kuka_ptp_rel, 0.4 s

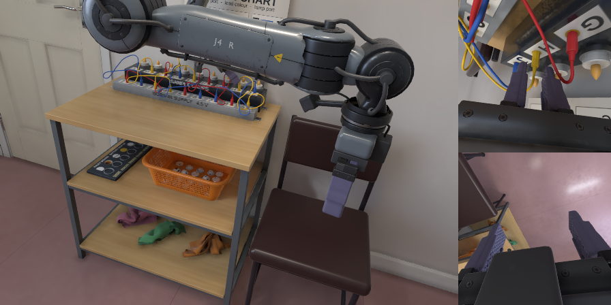R joints 19 -5 -16 71 2 -91 15, 524 -105 233, 0 0 -100, 0 -100 0, 94. L joints -29 58 -81 69 62 -26 108, -2 578 114, 52 42 -75, -62 78 0, 23. Torso joints 694. Base. Camera 538 -601 564, -35 78 -52, 88 46 9

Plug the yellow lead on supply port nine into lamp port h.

R: PTP_REL {A1 0.02, A2 0.01, A3 0.02, A4 -0.18, A5 -0.01, A6 0.16, A7 -0.02}
L: PTP_REL {A1 -6.49, A2 9.88, A3 -6.36, A4 20.17, A5 9.14, A6 -2.04, A7 -5.33}
SET_torso({t1 1.0})
